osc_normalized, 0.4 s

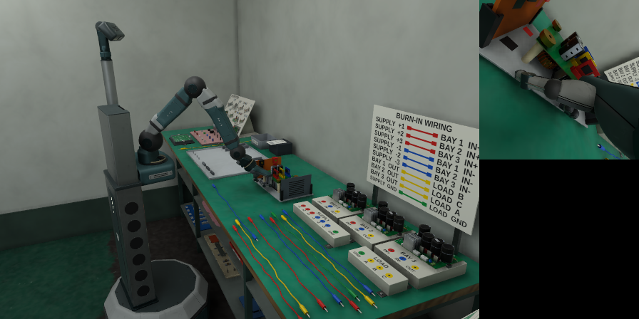R 497 -326 807, -3 -21 -98, 92 -38 5, 0, tips 104 27 80, 21 32 70, 5 34 74. Base. Camera -385 -1646 1527, 46 82 -33, 87 -50 -3

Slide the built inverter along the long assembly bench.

[0.116, -0.002, 0.000, 0.013, -0.009, 0.003, 1.00, 0.000, 0.000, 0.000, 0.000, 0.000, 0.000, 0.000, 0.000, 0.000, -0.004, 0.000, -0.004]
